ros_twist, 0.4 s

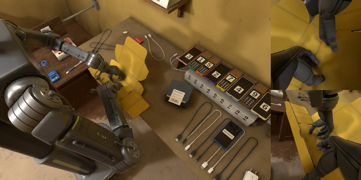R 333 -41 891, -9 4 -99, 80 60 -5, 81, tips 13 -10 103, 17 89 104, 3 89 106, -11 90 102, -23 88 86. L 404 50 866, -4 8 -100, -86 50 8, 30, tips 13 -18 105, 18 -61 104, 3 -61 105, -10 -61 102, -23 -63 92. Base. Camera 167 -533 1668, 29 46 -84, 77 -64 -9

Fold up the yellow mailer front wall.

right_twist: {linear: {x: 0.005, y: -0.006, z: -0.049}, angular: {x: -0.18, y: 0.12, z: 0.19}}
right_gripper: {position: 0.081}
right_thumb: {thumb_x: 0.000, thumb_y: 0.000, thumb_z: 0.000}
right_index: {index_x: 0.000, index_y: 0.000, index_z: 0.000}
right_middle: {middle_x: 0.000, middle_y: 0.000, middle_z: 0.000}
right_ring: {ring_x: 0.000, ring_y: 0.000, ring_z: 0.000}
right_little: {little_x: 0.000, little_y: 0.000, little_z: 0.000}
left_twist: {linear: {x: 0.000, y: 0.000, z: -0.001}, angular: {x: 0.00, y: 0.00, z: 0.00}}
left_gripper: {position: 0.040}
left_thumb: {thumb_x: 0.000, thumb_y: 0.000, thumb_z: 0.000}
left_index: {index_x: 0.000, index_y: 0.003, index_z: 0.000}
left_middle: {middle_x: 0.000, middle_y: 0.000, middle_z: 0.000}
left_ring: {ring_x: 0.000, ring_y: 0.000, ring_z: 0.000}
left_little: {little_x: 0.000, little_y: 0.000, little_z: 0.000}
cmd_vel: {linear: {x: 0.000, y: 0.000}, angular: {z: 0.000}}
